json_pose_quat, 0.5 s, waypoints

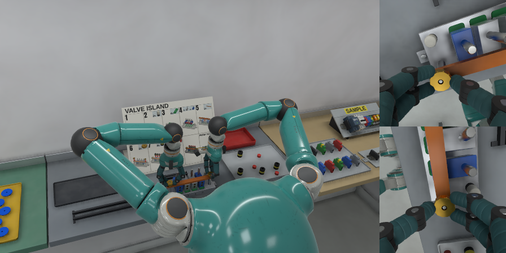R 366 -35 92, 0 0 -100, 100 -8 0, 16, tips 0 -17 145, 12 16 147, -12 16 147. L 366 139 92, 0 0 -100, -36 -93 0, 16, tips 0 16 145, 12 -17 146, -12 -16 146. Base. Camera -485 438 982, 76 -32 -57, -35 -94 7
{"right": {"position": [0.366, -0.035, 0.092], "rotation": [0.001, 0.734, 0.679, 0.000], "gripper": 0.016, "thumb": [0.000, -0.017, 0.145], "index": [0.012, 0.016, 0.147], "middle": [-0.012, 0.016, 0.147]}, "left": {"position": [0.366, 0.139, 0.092], "rotation": [0.000, -0.983, 0.181, 0.002], "gripper": 0.016, "thumb": [0.000, 0.016, 0.145], "index": [0.012, -0.017, 0.146], "middle": [-0.012, -0.016, 0.146]}, "base": [0.000, 0.000, 0.000]}

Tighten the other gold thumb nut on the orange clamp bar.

{"right": {"position": [0.366, -0.032, 0.093], "rotation": [-0.003, 0.949, 0.314, 0.000], "gripper": 0.001, "thumb": [0.000, -0.003, 0.139], "index": [0.012, 0.005, 0.142], "middle": [-0.012, 0.003, 0.142]}, "left": {"position": [0.365, 0.142, 0.091], "rotation": [0.002, -0.719, 0.695, 0.002], "gripper": 0.001, "thumb": [0.000, 0.001, 0.139], "index": [0.012, -0.006, 0.142], "middle": [-0.012, -0.004, 0.142]}}
